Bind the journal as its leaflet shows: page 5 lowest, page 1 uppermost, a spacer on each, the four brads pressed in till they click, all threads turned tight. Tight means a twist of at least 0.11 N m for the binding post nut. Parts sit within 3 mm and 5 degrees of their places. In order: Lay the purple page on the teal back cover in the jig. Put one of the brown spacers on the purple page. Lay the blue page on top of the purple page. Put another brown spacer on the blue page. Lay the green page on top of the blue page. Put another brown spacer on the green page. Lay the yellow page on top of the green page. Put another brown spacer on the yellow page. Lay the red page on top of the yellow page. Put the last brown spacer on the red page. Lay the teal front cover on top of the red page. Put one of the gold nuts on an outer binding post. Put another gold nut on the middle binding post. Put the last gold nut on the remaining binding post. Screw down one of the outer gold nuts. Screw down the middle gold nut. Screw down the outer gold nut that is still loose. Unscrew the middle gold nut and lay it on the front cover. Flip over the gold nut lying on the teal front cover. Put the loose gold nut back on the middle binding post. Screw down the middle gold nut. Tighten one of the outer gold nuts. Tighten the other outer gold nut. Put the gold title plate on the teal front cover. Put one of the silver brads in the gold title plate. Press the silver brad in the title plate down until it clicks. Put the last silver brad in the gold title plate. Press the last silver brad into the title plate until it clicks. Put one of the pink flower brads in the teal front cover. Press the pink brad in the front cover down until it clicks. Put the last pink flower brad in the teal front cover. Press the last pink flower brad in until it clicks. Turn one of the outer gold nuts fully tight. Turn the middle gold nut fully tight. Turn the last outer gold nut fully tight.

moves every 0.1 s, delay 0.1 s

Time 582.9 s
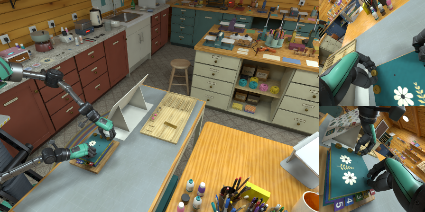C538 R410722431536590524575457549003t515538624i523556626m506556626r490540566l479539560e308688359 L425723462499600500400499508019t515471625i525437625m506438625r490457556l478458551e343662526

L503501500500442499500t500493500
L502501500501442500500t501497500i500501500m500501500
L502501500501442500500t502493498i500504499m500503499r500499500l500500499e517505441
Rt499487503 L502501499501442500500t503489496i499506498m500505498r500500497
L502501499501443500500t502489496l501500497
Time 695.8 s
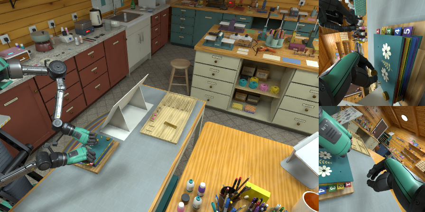C538 R416709414536591523576458550003t515538624i523556626m506556626r490540566l479539560e311681346 L409721454552568552429500570007t515468624i516437626m507456567r490458559l479459553e356645520

L499506499514500486500
L498507499514500486500
L500505499511500489500
hold
L501502501
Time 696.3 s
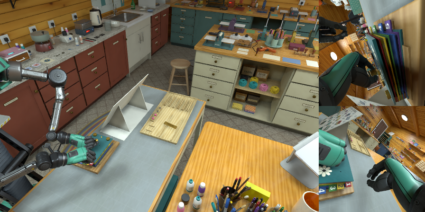C538 R416710414536591523576458550003t515538624i523556626m506556626r490540566l479539560e311680347 L408722454565539565429500571007t515468624i516437626m507456567r490458559l479459553e358651509

L501501501500500500500
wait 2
L501503500
L501505500
L501506501t500496499i501507498
L501505501
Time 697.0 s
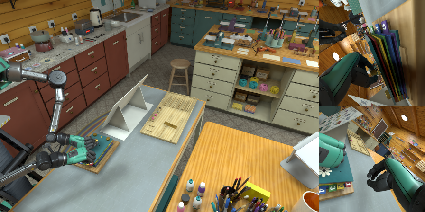C538 R416709414536591523576458550003t515538624i523556626m506556626r490540566l479539560e311680346 L408723454566536566429500570007t515468624i516437626m507456567r490458559l479459553e358652508

hold
hold
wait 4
L501501502
hold
hold
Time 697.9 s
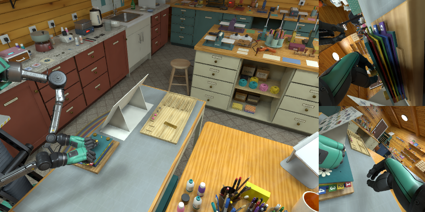C538 R416709414536591523576458550003t515538624i523556626m506556626r490540566l479539560e311680346 L408724454566536566429500570007t515469625i516437625m507456567r490458559l479459553e358652508

hold
L501503500
L501504500
L501505500
L501504501
L501503501
